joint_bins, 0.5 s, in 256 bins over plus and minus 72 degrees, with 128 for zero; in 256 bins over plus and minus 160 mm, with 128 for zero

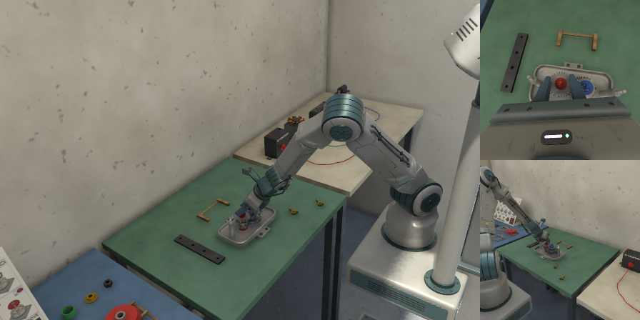R joints -58 37 -42 124 142 18 59, 582 185 98, 65 12 -75, 21 -98 2, 36. Torso joints 559. Base. Camera -165 1069 970, 55 -67 -50, -79 -60 -7

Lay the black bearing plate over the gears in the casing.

150 115 151 119 72 123 129 120 128 128 128 128
